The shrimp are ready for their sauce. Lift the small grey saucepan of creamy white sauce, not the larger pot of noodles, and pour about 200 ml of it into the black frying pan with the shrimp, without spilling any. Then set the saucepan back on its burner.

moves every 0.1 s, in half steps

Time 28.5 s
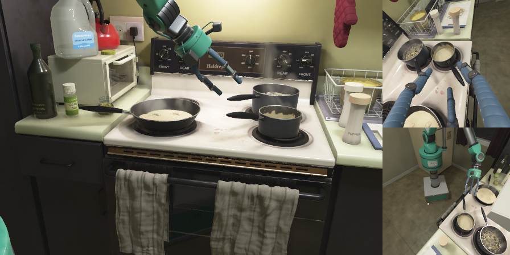C522 R530568513569570519552471420076e444431409

hold
hold
hold
hold
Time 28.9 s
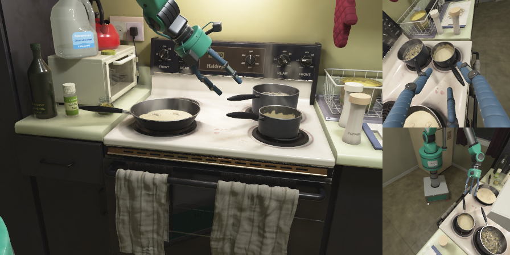C522 R530568513569570519552471420076e444431409

done
